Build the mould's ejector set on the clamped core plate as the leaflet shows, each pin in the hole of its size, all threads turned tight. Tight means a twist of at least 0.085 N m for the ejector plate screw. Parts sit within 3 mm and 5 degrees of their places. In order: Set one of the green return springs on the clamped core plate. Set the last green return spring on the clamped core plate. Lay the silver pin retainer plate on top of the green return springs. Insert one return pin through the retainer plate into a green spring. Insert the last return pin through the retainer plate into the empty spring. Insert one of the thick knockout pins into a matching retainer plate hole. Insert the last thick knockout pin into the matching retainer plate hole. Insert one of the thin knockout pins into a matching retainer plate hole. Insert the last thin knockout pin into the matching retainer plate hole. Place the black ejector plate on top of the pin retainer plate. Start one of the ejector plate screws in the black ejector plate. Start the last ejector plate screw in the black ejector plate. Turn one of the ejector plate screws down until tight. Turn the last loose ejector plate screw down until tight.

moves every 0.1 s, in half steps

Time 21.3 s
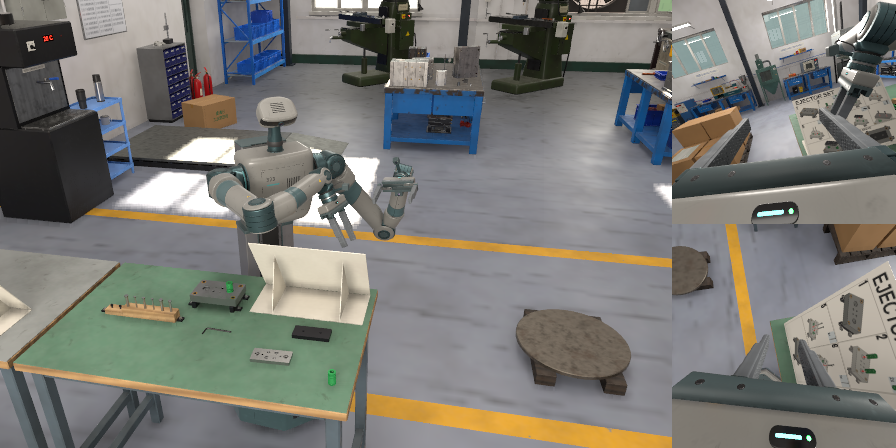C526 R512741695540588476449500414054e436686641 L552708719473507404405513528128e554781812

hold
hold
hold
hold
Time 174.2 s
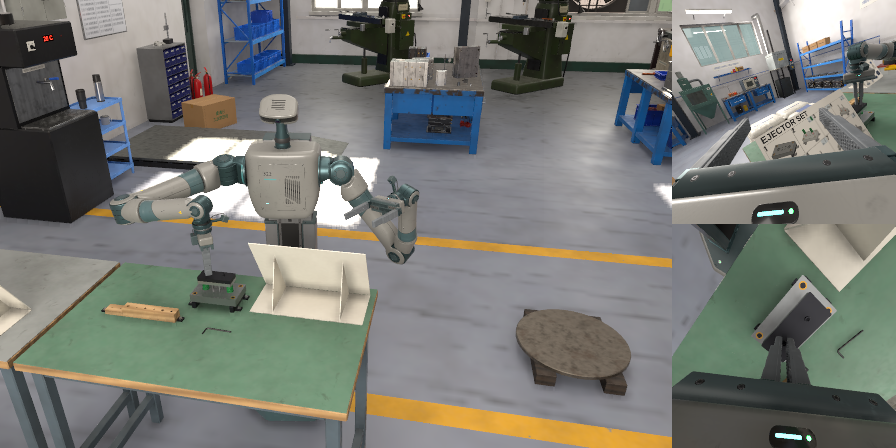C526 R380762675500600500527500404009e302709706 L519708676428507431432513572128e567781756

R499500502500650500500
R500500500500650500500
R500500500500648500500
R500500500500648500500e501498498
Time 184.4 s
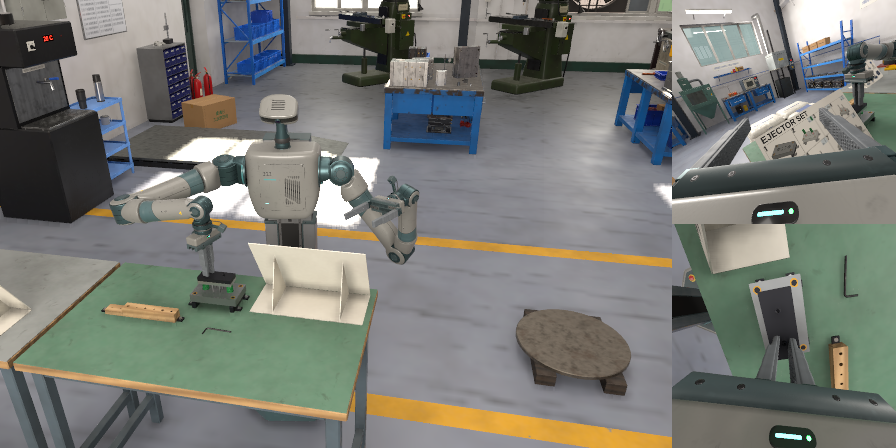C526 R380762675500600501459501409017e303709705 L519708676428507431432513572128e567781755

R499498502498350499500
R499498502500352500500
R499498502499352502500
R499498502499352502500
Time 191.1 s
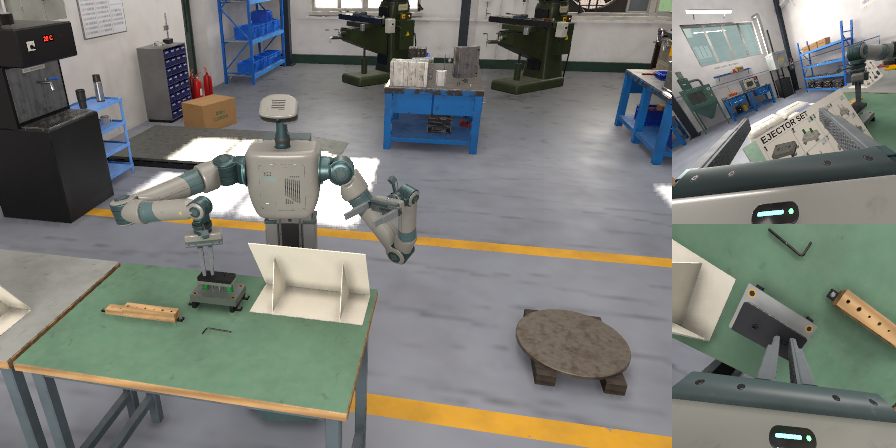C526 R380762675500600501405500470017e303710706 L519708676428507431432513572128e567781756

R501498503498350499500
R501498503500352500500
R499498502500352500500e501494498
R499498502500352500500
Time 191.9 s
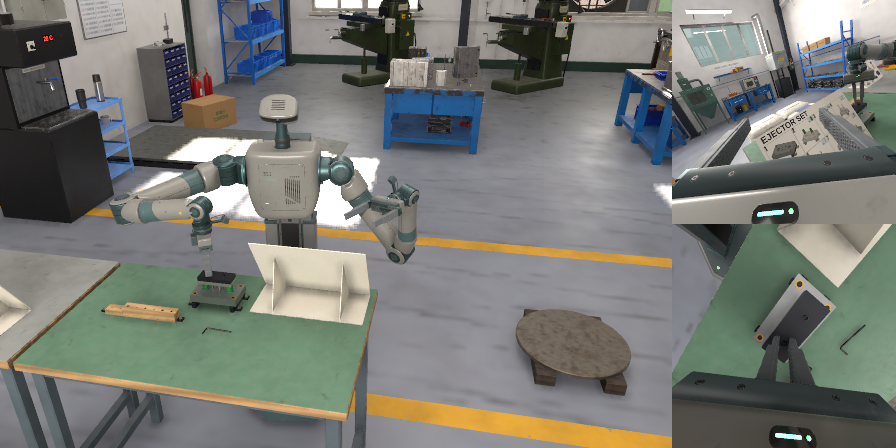C526 R380762675500600501540501408017e303709706 L519708676428507431432513572128e567781755

R499498502498352499500
R501498503497352501500e501492498
R501498503499350502500
R501498503500350500500
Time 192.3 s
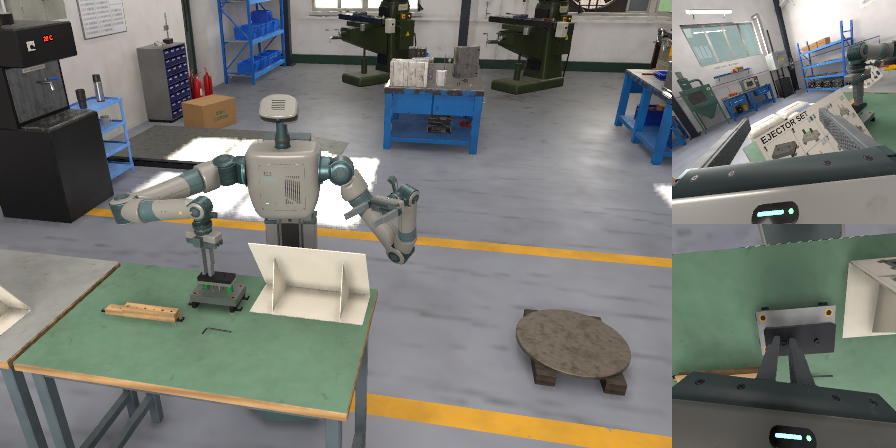C526 R380762675500600500595500468017e302708706 L519708676428507431432513572128e567781756

R501498503500350500500
R499498502500352500500
R499498502500352500500
R499498502500360500500
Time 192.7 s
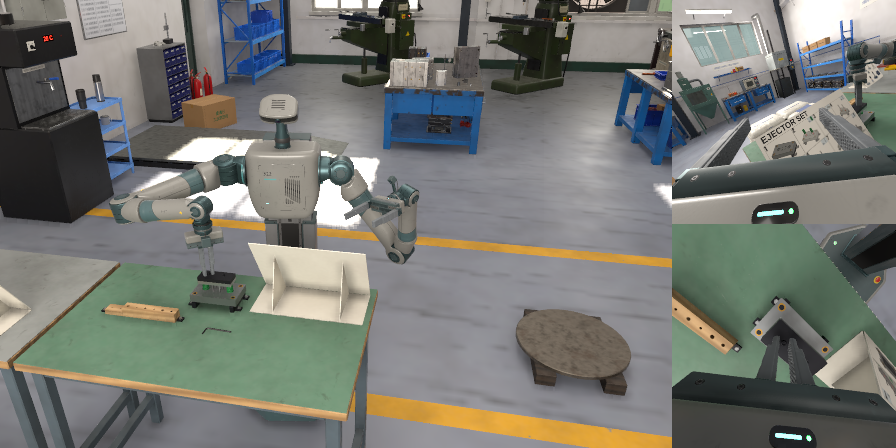C526 R380762675500600500592500540017e303708705 L519708676428507431432513572128e567781756

R499500502500398500500
R499500502500442500500
hold
hold
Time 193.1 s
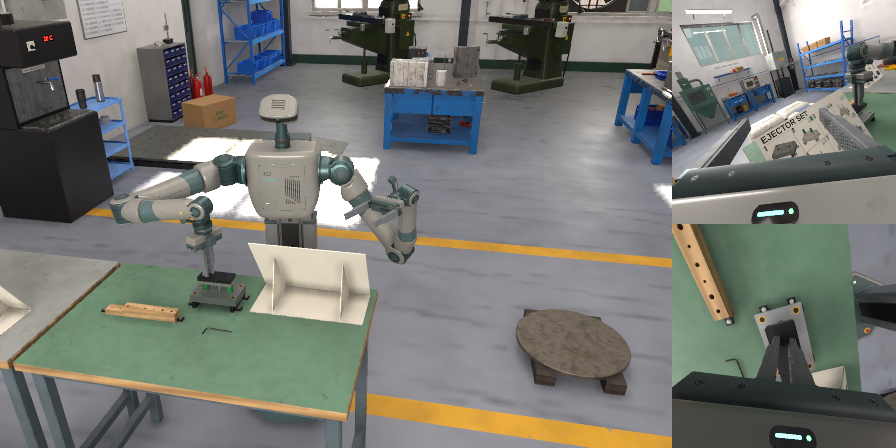C526 R380762675500600500558500581017e303708705 L519708676428507431432513572128e567781756

hold
hold
hold
R501498503500500500483
hold
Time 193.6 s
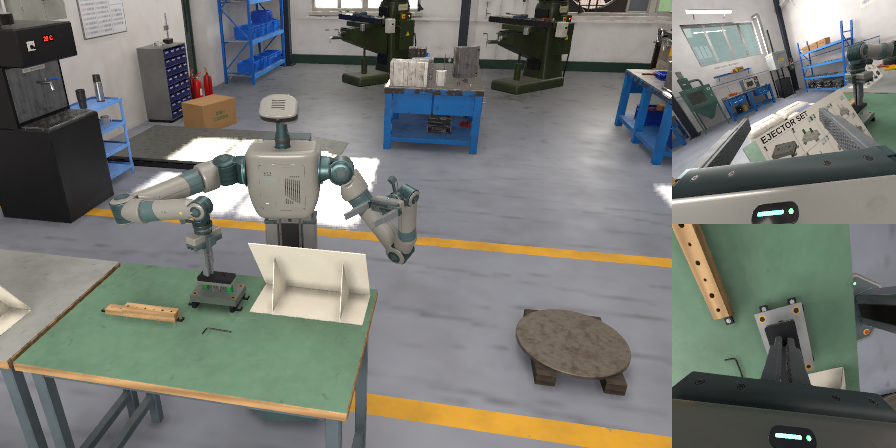C526 R380762675500600500557500582009e303708705 L519708676428507431432513572128e567781756

hold
hold
R499498502498524499500
R499498502498570499500
R499498502500610500500e497496501
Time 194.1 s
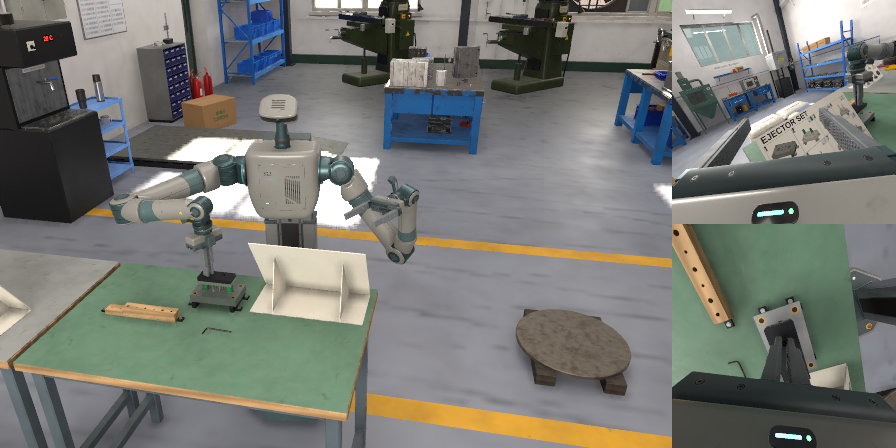C526 R380762675500600500567500574009e302709706 L519708676428507431432513572128e567781756

R499498502500634500500
R499498502500644500500
R501498503500648500500
R501498503500648500500
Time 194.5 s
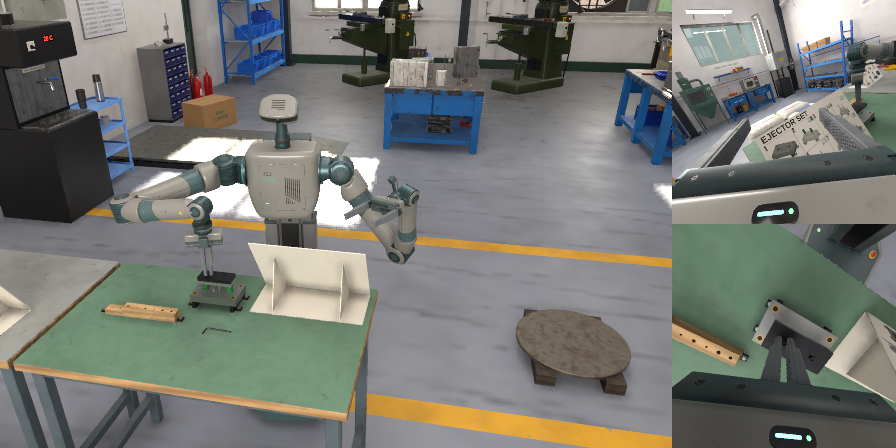C526 R380762675500600500600500506009e302708706 L519708676428507431432513572128e567781756

R501498503500648500500
R501498503500648500500
R501498503500650500500e501498498
R501498503500650500500
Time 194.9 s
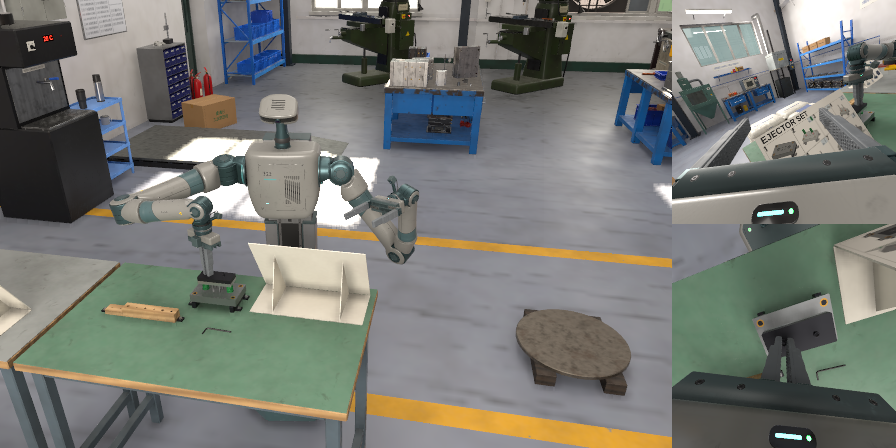C526 R380762675500600500572500430009e303709706 L519708676428507431432513572128e567781756

R501498503500650500500
R501496503500648500500
R501496503500648500500
R501496503500648500500
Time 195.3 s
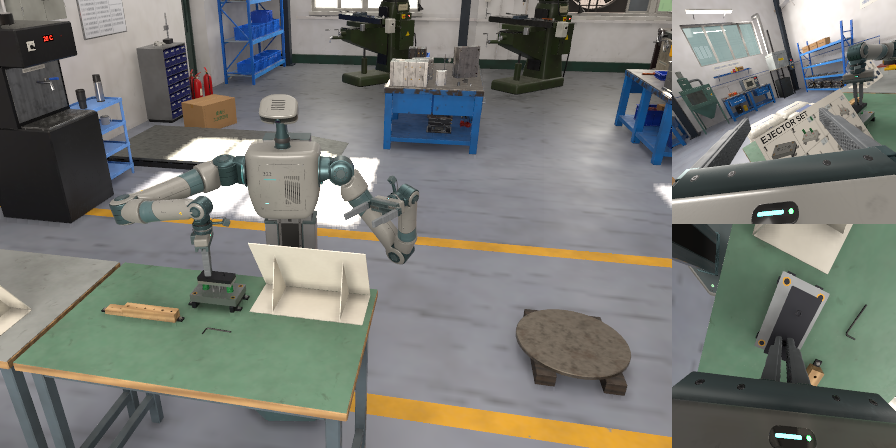C526 R380762675500600500496500400009e303709706 L519708676428507431432513572128e567781756

R499496502500650500500
R500496500500650500500
R500496500500650500500e501498498
R502496501500650500500
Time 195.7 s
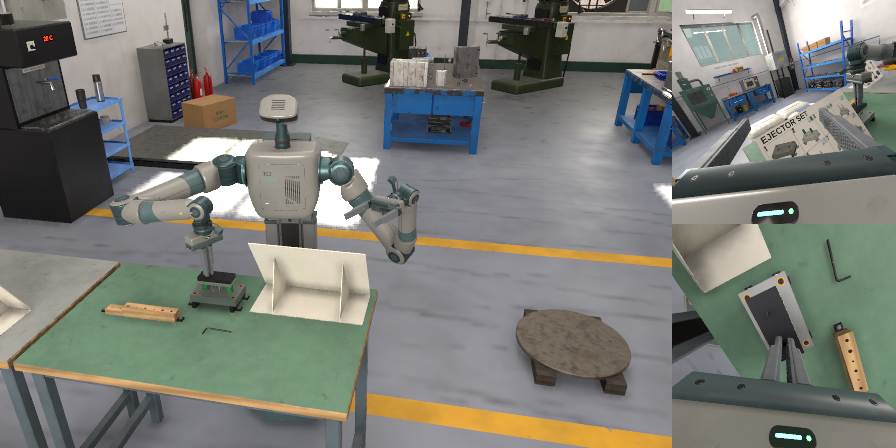C526 R380762675500600501423500436009e303710705 L519708676428507431432513572128e567781756

R501496503500648500500
R501496503500648500500
R499496502498648499500
R499496502498650499500
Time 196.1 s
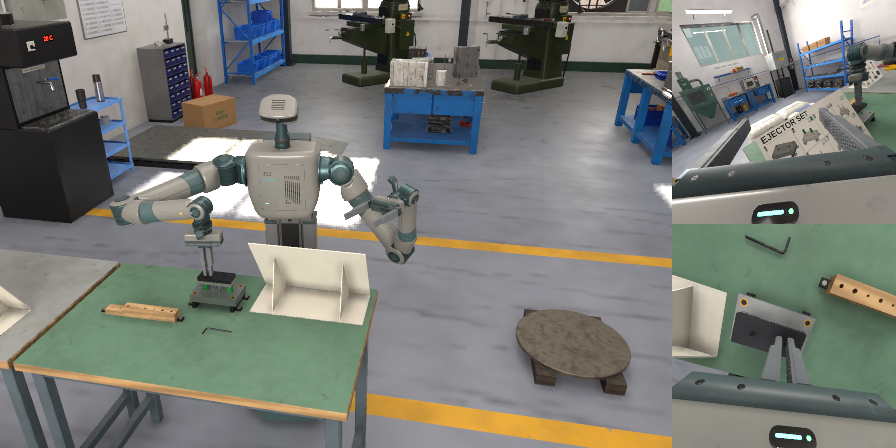C526 R380762675500600501401500514009e303710705 L519708676428507431432513572128e567781756

R499496502500650500500e497498501
R501496503500638500500
R501496503500616500500
R501498503500586500500
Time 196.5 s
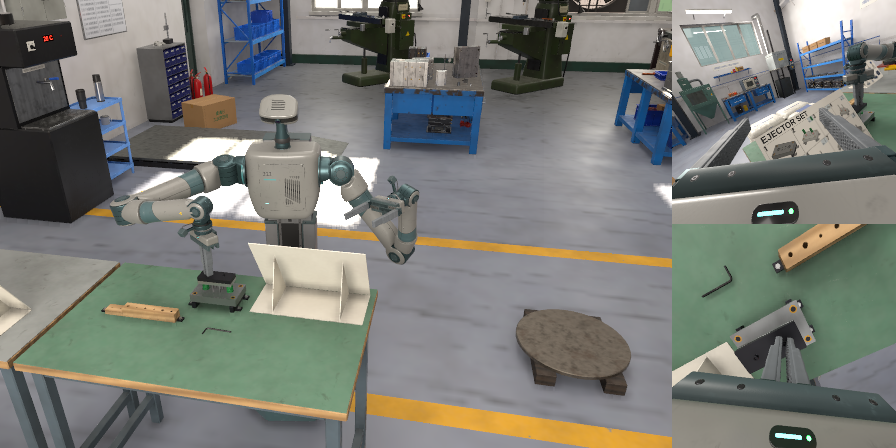C526 R380762675500600500439499579008e303710705 L519708676428507431432513572128e568781755

R500498500500556500500
R500498500500532500510
R499498502500516500508
hold
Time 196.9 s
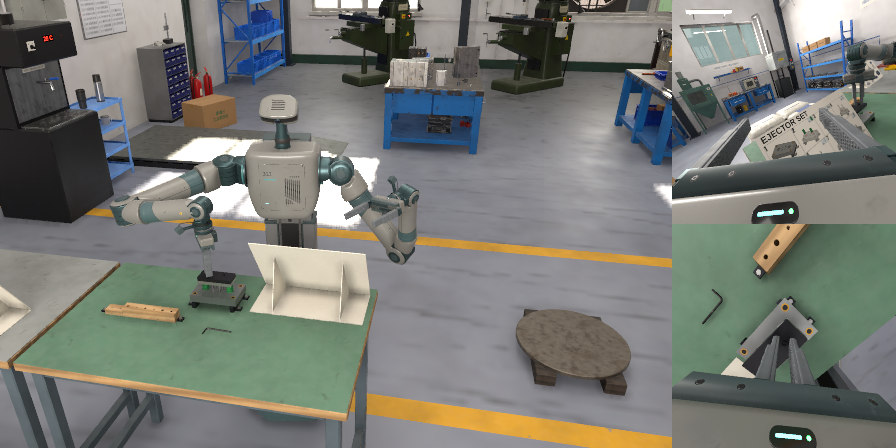C526 R380762675500600501461499592017e303710705 L519708676428507431432513572128e568781755

hold
R501498503
hold
hold
R499498502498472499500
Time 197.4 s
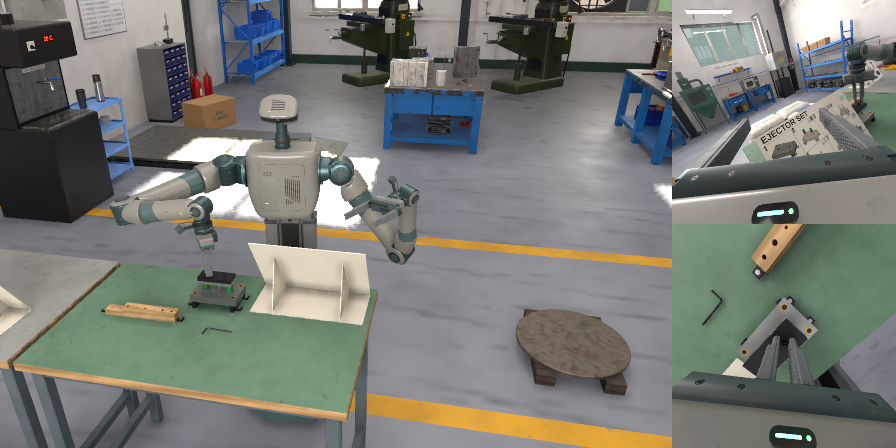C526 R380762675500600501462499592017e303710705 L519708676428507431432513572128e568781755

R499498502498444499500
R499498502500422500500
R499498502500418500500
R499500502500438500500
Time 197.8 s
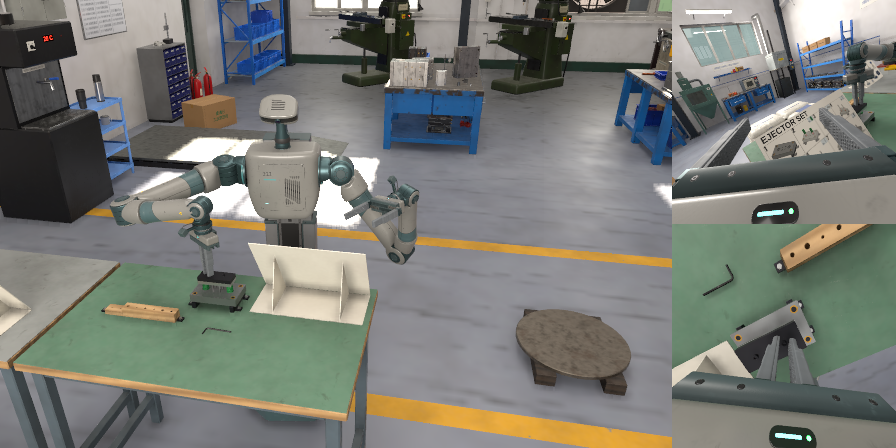C526 R380762675500600500428500569017e303710705 L519708676428507431432513572128e568781755

hold
hold
R501498503500496500483
hold
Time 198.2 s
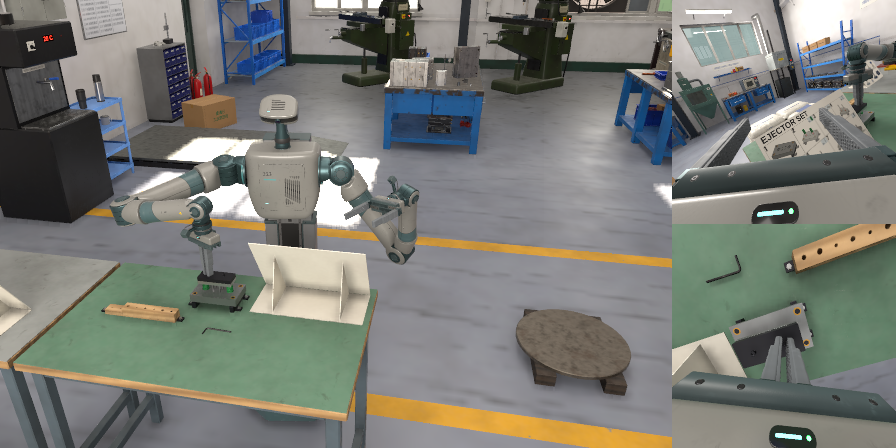C526 R380762675500600500421500562009e303710706 L519708676428507431432513572128e568781755

hold
hold
R501498503500508500500
R501498503500546500500
R501498503500590500500
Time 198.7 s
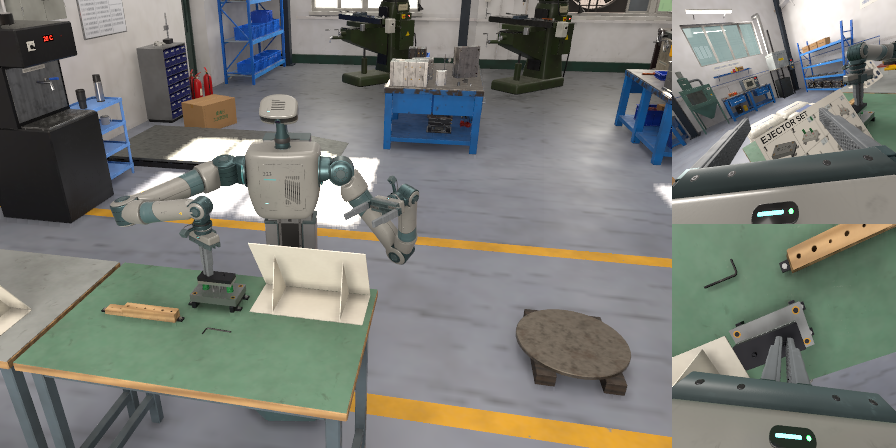C526 R380762675500600500430499571008e303710705 L519708676428507431432513572128e568781755

R501498503500620500500e501498498
R499498502500626500500
R499498502498598499500
R499498502498562499510
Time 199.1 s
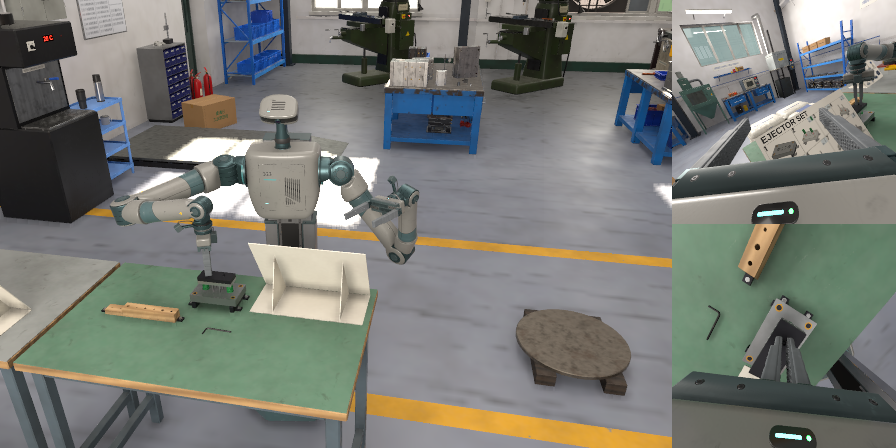C526 R380762675500600500485500599009e303710705 L519708676428507431432513572128e568781755

R499498502500530500508
hold
R502500501500504500500
hold
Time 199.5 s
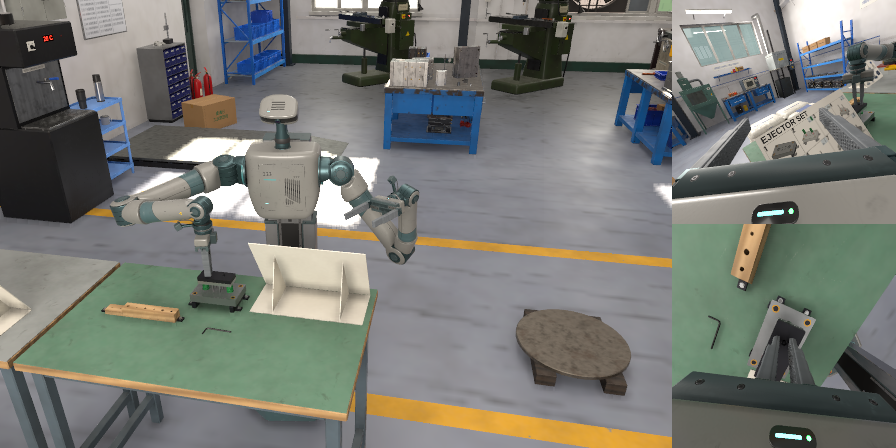C526 R380762675500600500493500600017e303710705 L519708676428507431432513572128e568781755

hold
R499498502
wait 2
R499486502
R499472502500496500500
R501460503500486500500
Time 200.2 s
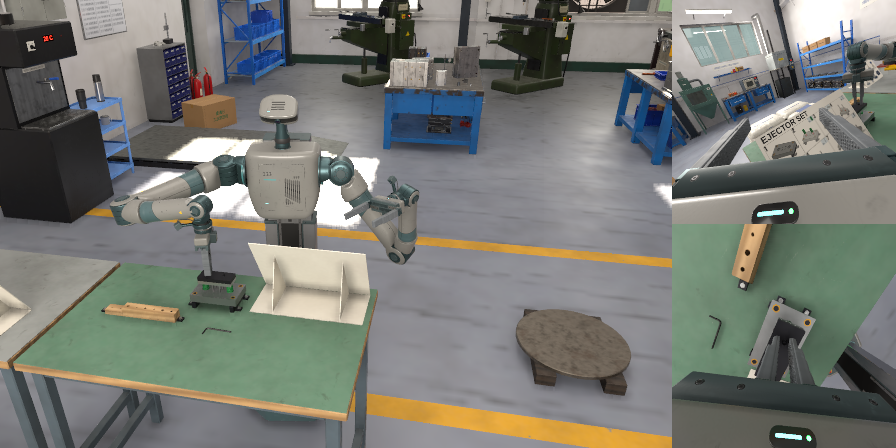C526 R380761675500600500493500600017e303709705 L519708676428507431432513572128e568781755

R501456503500474500500e505460491
R504464502500454500500e498454495
R504474500500438500500
R506484501500418500500
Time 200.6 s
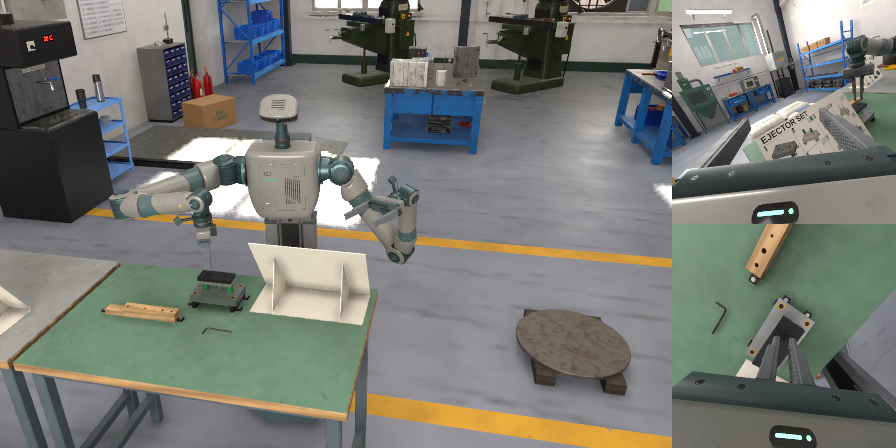C526 R381755675500600500476500597017e303703704 L519708676428507431432513572128e567781756

R509492500500402500500
R510496498500388500500
R512498499500378500500
R512498499500374500500
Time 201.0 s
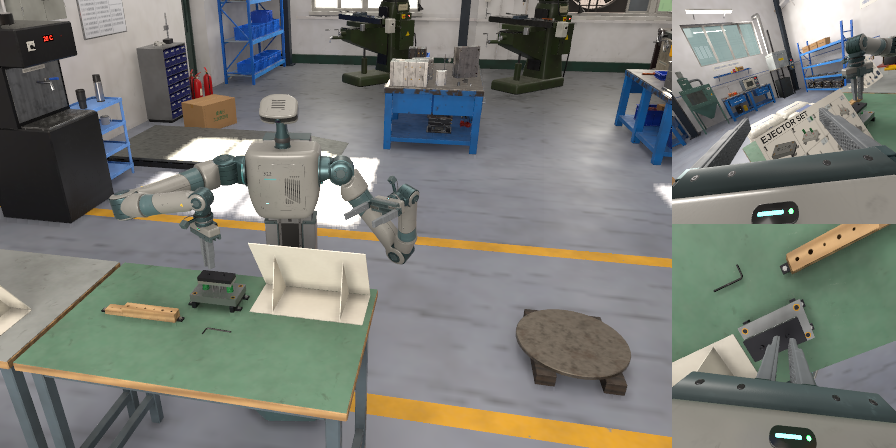C526 R382754675500600500423500564017e304703703 L519708676428507431432513572128e567781756

R511498501497372501500
R511498501497370501500
R511500501499370502500
R512500499500370500500e510500489
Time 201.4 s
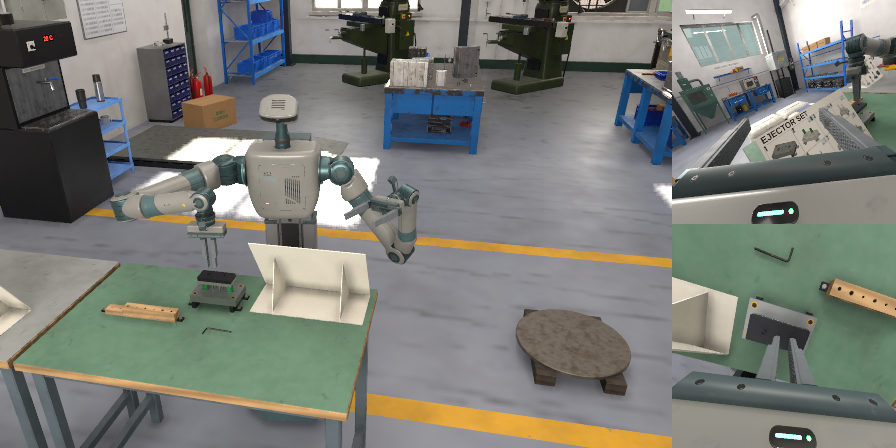C526 R384754674500600499400500497017e306704701 L519708676428507431432513572128e567781756

R512500499500370500500
R512498499500370500500
R511498501499370502500
R512498499499370502500
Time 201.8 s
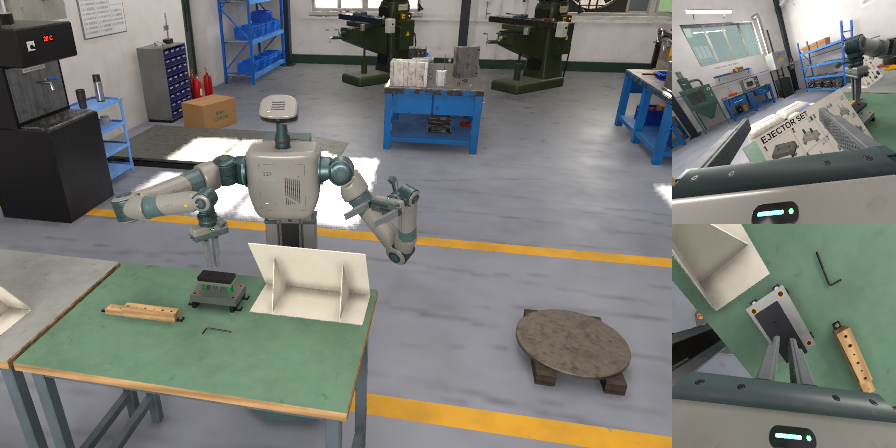C526 R386754674500600500422500438017e307704700 L519708676428507431432513572128e568781755

R512498499499370502500e505486491
R512498499500370500500e504474493
R509498500500370500500e503478495
R511498501498370499500e508490493
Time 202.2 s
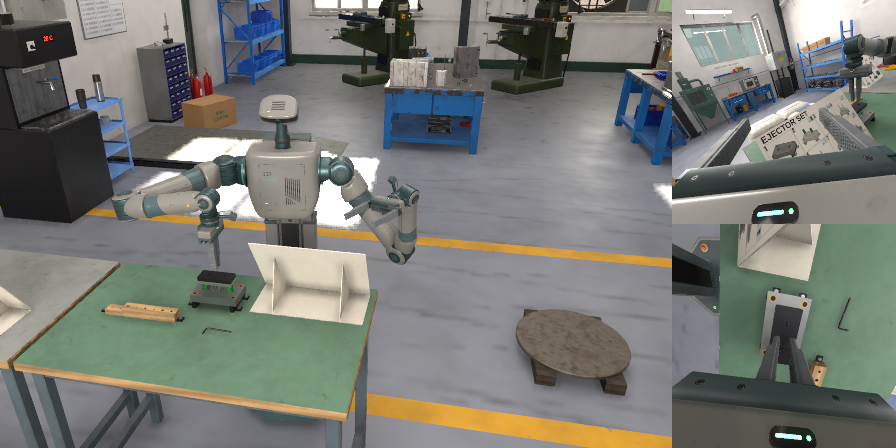C526 R388754674500600500493500400017e308702698 L519708676428507431432513572128e568781755

R512498499498370499500
R512498499498370499500
R510498498500372500500
R511498501499372502500
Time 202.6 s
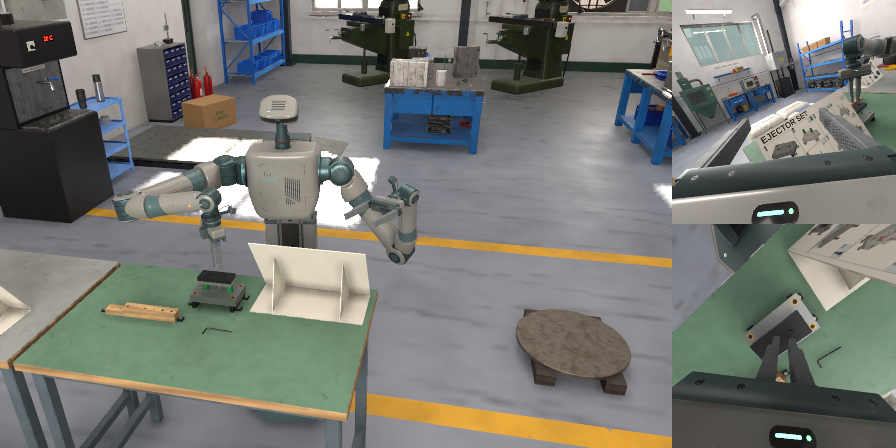C526 R390754673501600500561500421017e310702697 L519708676428507431432513572128e568781755

R511498501499370502500
R512498499497370501500
R512498499498370499500e508500493
R510500498500370500500
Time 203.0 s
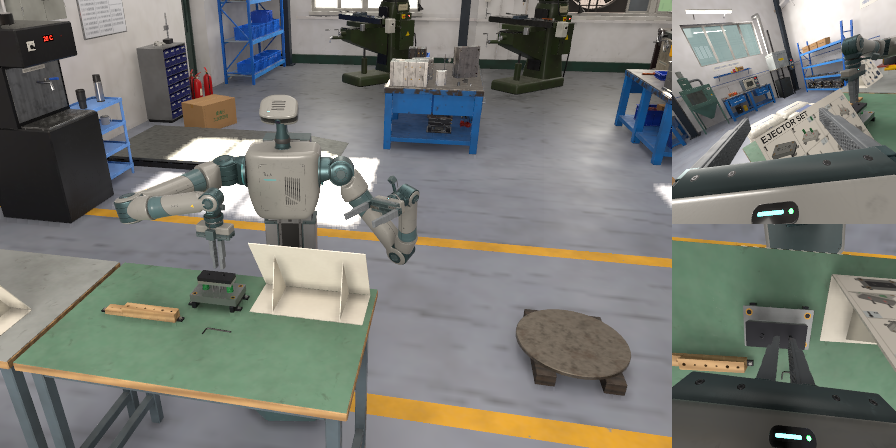C526 R392754673500600500598500481017e312703695 L519708676428507431432513572128e568781755

R509500500500370500500
R511500501500376500500
R511498501500382500500
R509502500500396500500
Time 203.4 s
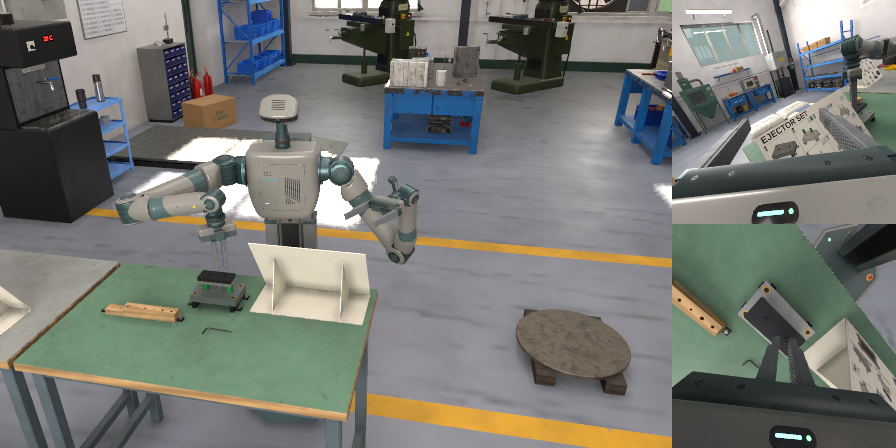C526 R394754672500600500587500549017e313703694 L519708676428507431432513572128e567781756

R507506499498410499500
R504518500498428499500
R504528502498446499500
R502534501500466500500
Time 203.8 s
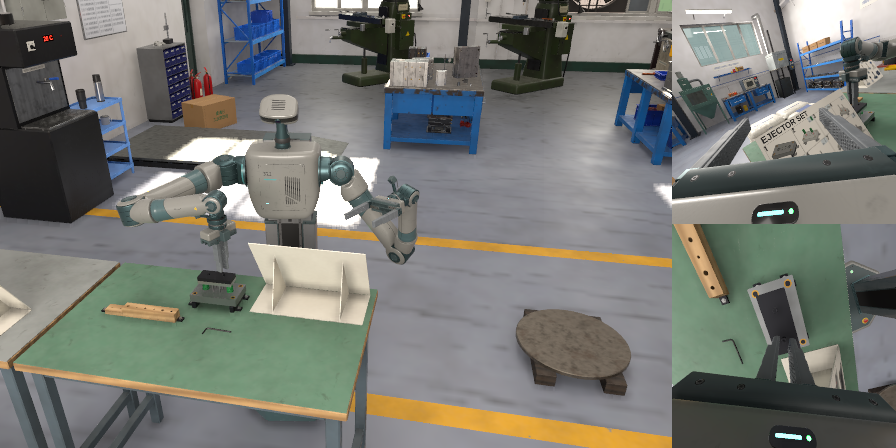C526 R395756672500600500557500582017e314705693 L519708676428507431432513572128e567781756

R502536501500482500500
R501526503
hold
hold
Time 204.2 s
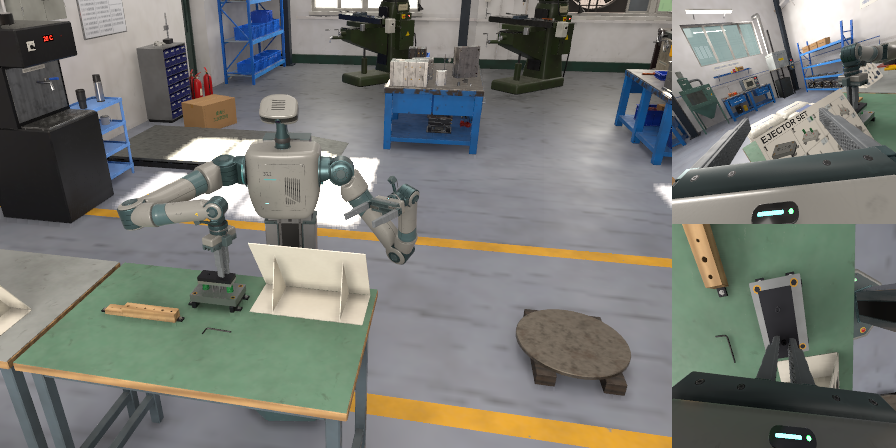C526 R395761672500600500550500587017e314708694 L519708676428507431432513572128e567781755

hold
hold
R499498502500500500483
hold
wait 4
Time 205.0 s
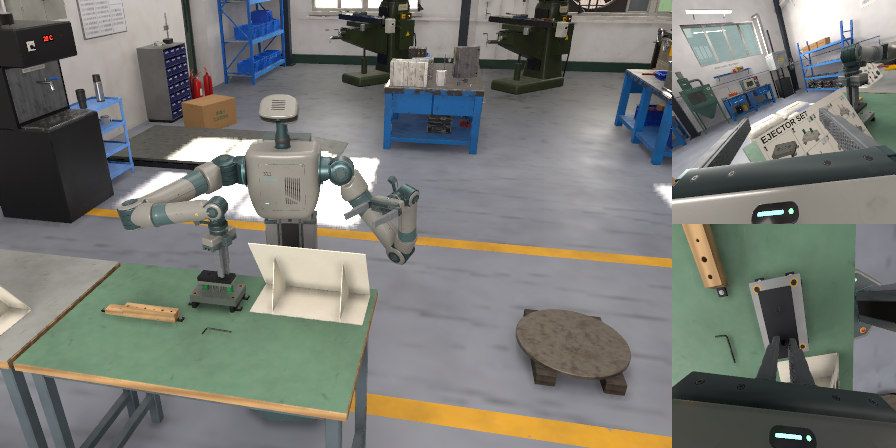C526 R395761672500600500550500587017e314708694 L519708676428507431432513572128e567781756

hold
hold
R499500502500524500500
R499500502500570500500
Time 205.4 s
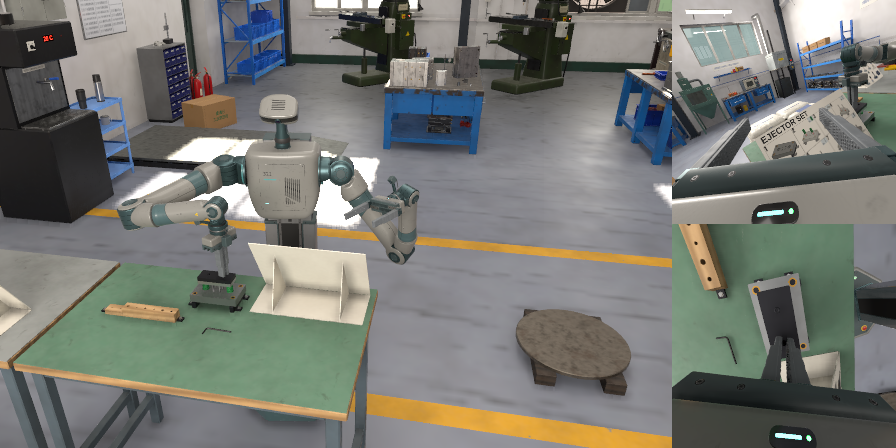C526 R395761672500600500556500583008e314708694 L519708676428507431432513572128e567781756

R499500502500610500500
R499500502500634500500e501498498
R499500502500644500500
R501500503500648500500
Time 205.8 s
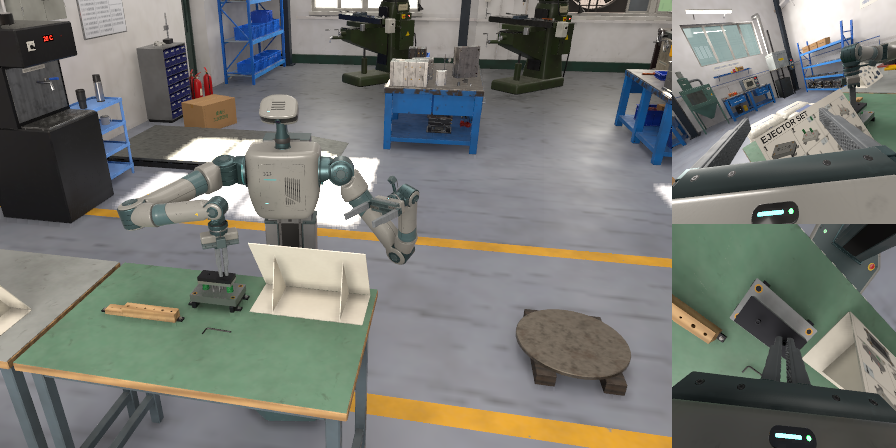C526 R395761672500600500597500524008e314708694 L519708676428507431432513572128e568781755

R501500503501650498500
R501500503501648498500
R501498503501648498500
R501498503501648498500
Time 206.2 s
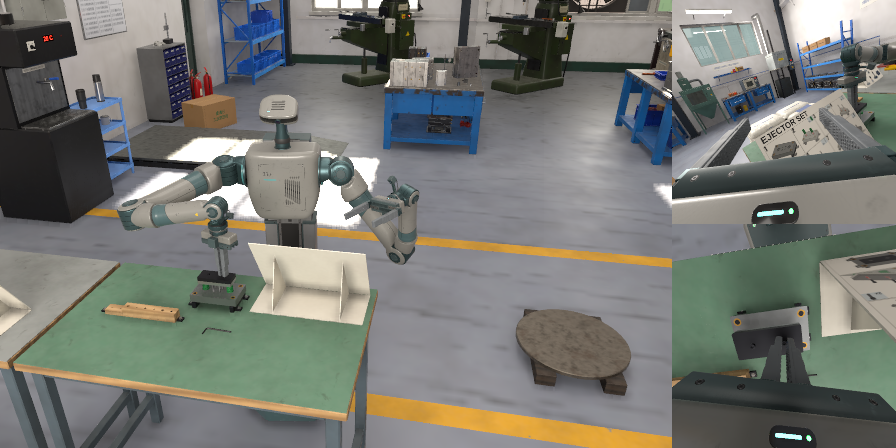C526 R395761672500600500583500444008e314709694 L519708676428507431432513572128e568781755

R501498503500650500500
R501498503500650500500
R501498503500650500500e501498498
R501498503501648498500
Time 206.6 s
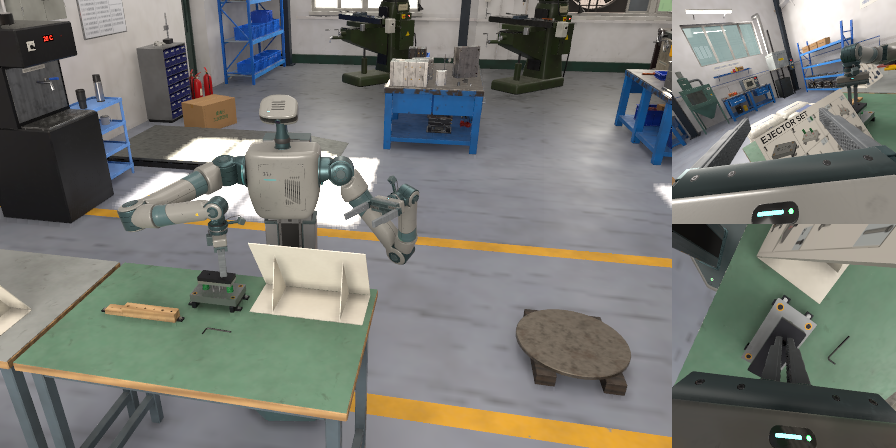C526 R395761672500600500514500401008e314710693 L519708676428507431432513572128e568781755

R501498503501648498500
R501498503501648498500
R501498503501650498500
R502498501501650498500
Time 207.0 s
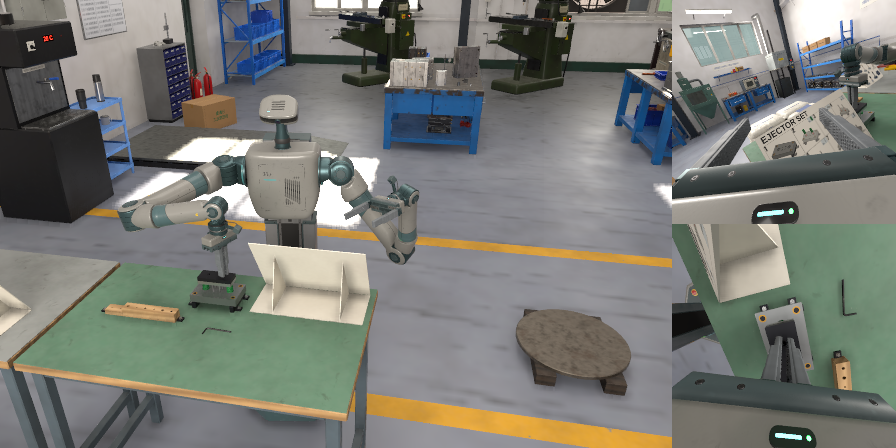C526 R395761672500600500436500423008e314710694 L519708676428507431432513572128e568781755

R502498501501650498500
R502498501500648500500
R502498501500648500500
R500498500500648500500
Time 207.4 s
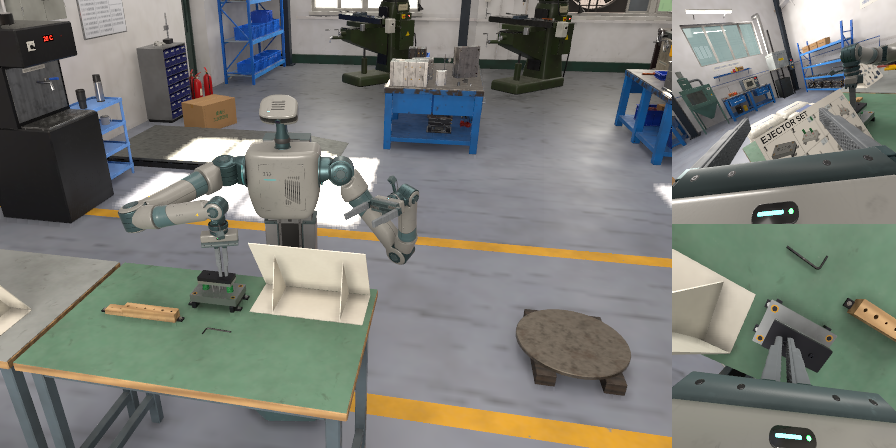C526 R395761672500600500401500485008e315711693 L519708676428507431432513572128e568781755

R500498500499650497500
R500498500499650497500e498502504
R499498502498648499500e492478503
R499498502500642500500e490468502
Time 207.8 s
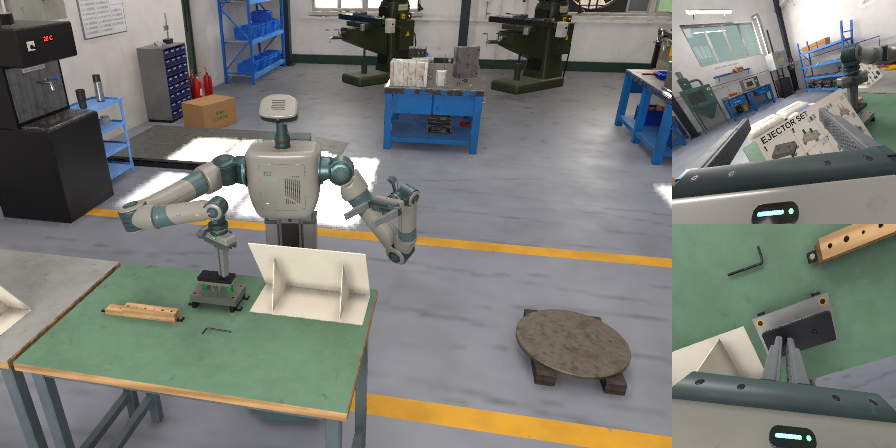C526 R395761672500600500423500564008e315711694 L519708676428507431432513572128e567781756

R499498502500618500500
R499498502500580500500
R499498502500544500510
R499498502498518499508
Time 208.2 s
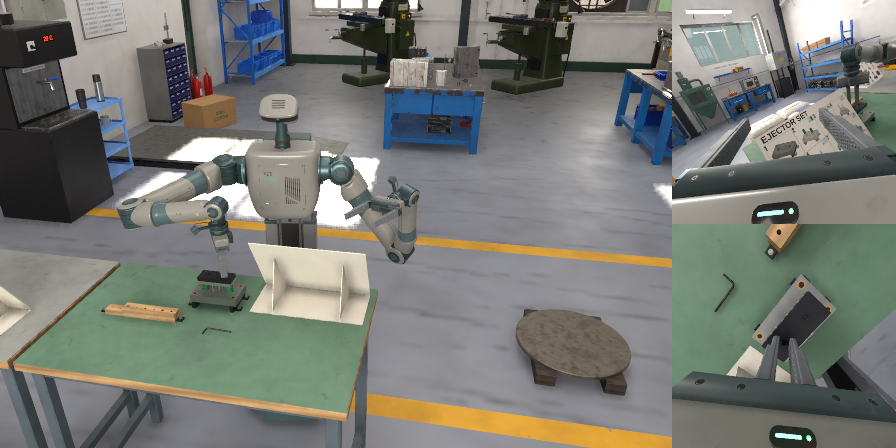C526 R395761672500600500466500594018e314708693 L519708676428507431432513572128e567781756

hold
hold
R499498502500476500500
R499498502500432500500
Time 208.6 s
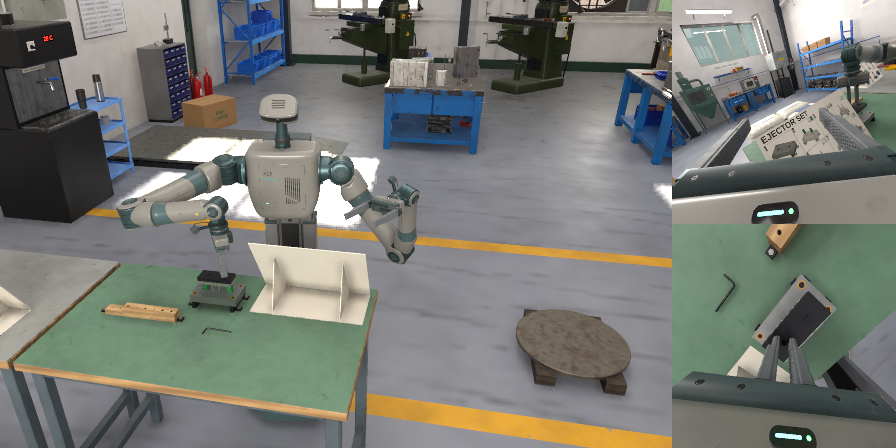C526 R395761672500600500462500593016e314708694 L519708676428507431432513572128e567781756

R499498502500390500500
R499498502500364500500
R499498502500356500500
R499498502499352502500
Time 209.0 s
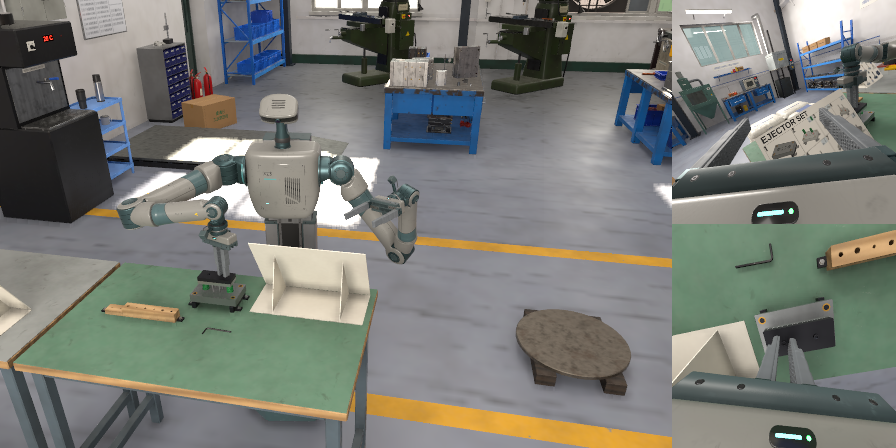C526 R395761672501600500410501543016e314708694 L519708676428507431432513572128e567781756

R499500502499352502500e498494499
R501500503499350502500
R501498503499350502500
R499498502500350500500
